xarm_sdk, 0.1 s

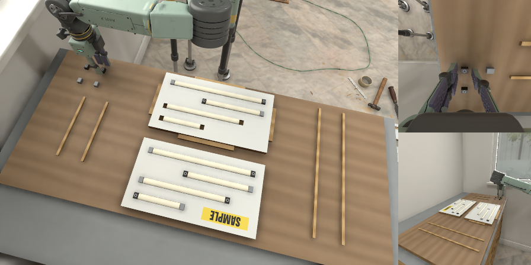R 574 -214 53, 0 0 -100, 100 8 0, 30. Base. Camera 971 246 737, -36 -9 -93, -31 95 3
arm.set_servo_cartesian([573.9, -213.5, 52.6, 180.0, 0.1, 94.8])
arm.set_gripper_position(213)
base.move(0.0, 0.0, 0.0)

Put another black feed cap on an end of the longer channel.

arm.set_servo_cartesian([574.1, -213.4, 45.1, 180.0, 0.2, 94.8])
base.move(0.0, 0.2, 0.0)
